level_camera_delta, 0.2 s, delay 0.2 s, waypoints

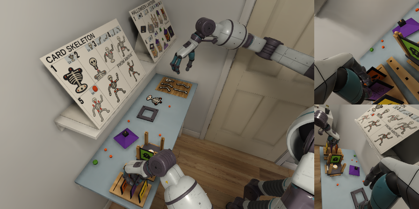R 167 536 870, 1 100 -1, -92 0 -39, 45, tips 21 25 153, 30 90 155, 6 91 154. L -78 829 341, -9 98 -20, 93 1 -37, 0, tips 22 -48 152, 34 -66 154, 8 -66 154. Base. Camera 958, 2 69 73, 100 -3 0

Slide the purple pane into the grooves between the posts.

R500500500500500500499t500500500m500500500 L503451533500500500501t503480493i497510496m499509496 B501500500
